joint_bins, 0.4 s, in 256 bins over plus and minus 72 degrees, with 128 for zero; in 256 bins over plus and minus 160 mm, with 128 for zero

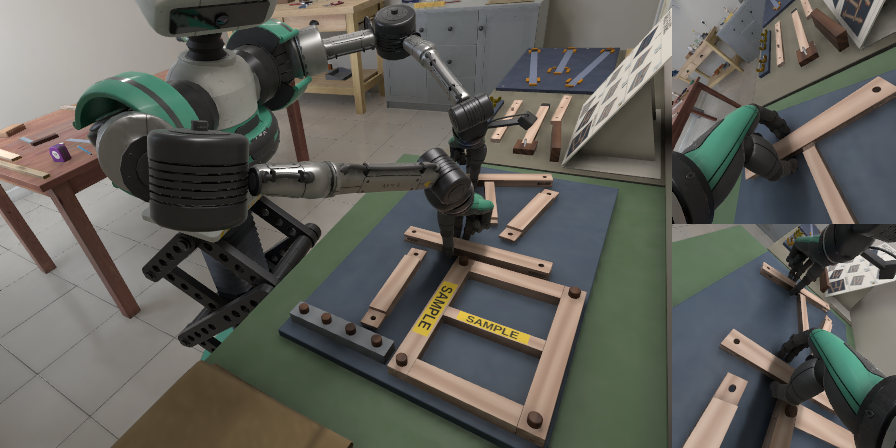R joints -67 146 63 94 121 -36 -35, 524 -19 34, 0 -1 -100, 22 98 -1, 41, tips 15 19 124, 24 75 126, 6 75 125, -10 40 66, -22 39 60. L joints 108 35 -112 92 78 -106 153, 524 233 31, 0 1 -100, 13 -99 -1, 42, tips 15 -17 124, 23 -75 126, 6 -75 126, -10 -40 60, -22 -40 53. Torso joints 190. Base. Camera 606 -641 519, -38 73 -56, 92 37 -13

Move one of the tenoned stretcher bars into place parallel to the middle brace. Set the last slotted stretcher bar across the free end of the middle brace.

128 128 128 128 128 128 128 108 128 128 128 128 128 128 128 128 128 128 128 128 128 128 128 129 128 129 128 128 127 128 111 128 128 128 128 128 128 128 128 128 128 128 129 129 129 132 128 128 128 128
